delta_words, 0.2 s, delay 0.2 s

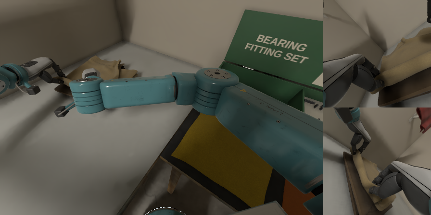R -237 331 366, -16 90 41, -33 -44 84, 3, tips 17 32 125, 21 50 126, 6 50 126. L -409 329 435, 4 90 44, -10 45 -89, 2, tips 14 -32 124, 22 -49 125, 4 -51 126. Base. Head -12 50. Camera 1245, 0 77 64, 100 0 0

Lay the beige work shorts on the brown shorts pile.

R left 2 down 5 near 8 tipnear 3 tipright 1 close 3t502538482i496474487m499486492 L left 2 down 8 near 6 tipnear 4 close 2t505463483i496524487m501514492 E500500
